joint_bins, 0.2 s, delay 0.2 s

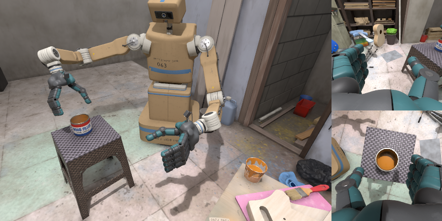R joints 44 74 88 92 -91 43, 643 -436 215, 22 37 -90, 87 -50 1, 137, tips 0 -84 181, 43 79 184, 14 79 184, -14 79 184, -43 79 184. L joints 53 23 76 82 -48 31, 840 79 185, 62 -77 -18, -78 -63 0, 128, tips 0 79 180, 43 -75 184, 14 -75 184, -14 -75 184, -43 -75 184. Torso joints 69. Camera 1368 196 697, -84 -15 -53, -18 98 1

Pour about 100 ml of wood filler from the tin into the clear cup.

127 114 130 113 131 130 199 128 131 129 128 126 128 128 126 128 128 126 128 128 126 128 134 131 115 140 118 115 209 128 128 128 128 128 128 128 128 128 128 128 128 128 128 128 128
